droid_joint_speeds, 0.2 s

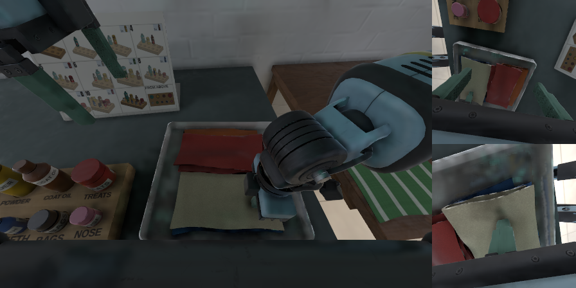R joints 143 31 -107 139 -80 70 16, 306 -96 29, -8 4 -100, -100 4 8, 0. L joints 154 45 -86 111 -58 100 -18, 422 181 251, -1 -10 -99, 100 2 -1, 110. Torso joints 297. Base. Head 0 54. Camera 220 0 387, 58 0 -81, 0 -100 0

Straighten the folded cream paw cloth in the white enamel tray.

[0.01, -0.01, 0.00, 0.05, -0.03, -0.01, 0.13, 0.97, 0.00, 0.00, 0.00, 0.00, 0.00, 0.00, 0.00, 0.00, 0.000, 0.000, 0.000, 0.00, 0.00, 0.00]
